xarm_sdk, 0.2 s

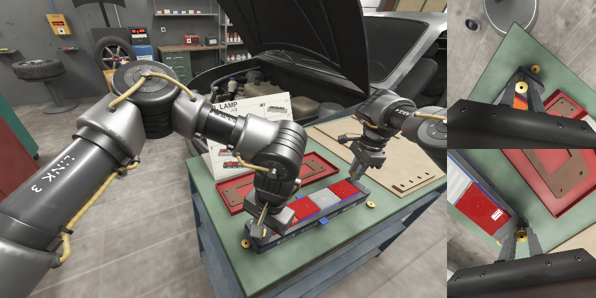R 688 -401 83, 0 0 -100, 100 3 0, 23. L 421 -59 84, 0 0 -100, 57 82 0, 23. Base. Camera 137 11 556, 80 10 -59, 12 -99 0
right.set_servo_cartesian([688.4, -400.8, 82.7, 180.0, 0.0, 91.9])
right.set_gripper_position(175)
left.set_servo_cartesian([420.7, -59.1, 83.5, 179.7, 0.1, 145.2])
left.set_gripper_position(175)
base.move(0.0, 0.0, 0.0)

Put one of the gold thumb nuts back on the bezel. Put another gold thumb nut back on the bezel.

right.set_servo_cartesian([688.7, -401.0, 77.5, 180.0, -0.1, 91.8])
right.set_gripper_position(0)
left.set_servo_cartesian([419.9, -59.4, 78.3, 179.7, 0.0, 145.3])
left.set_gripper_position(2)
base.move(-0.1, 0.0, 0.0)
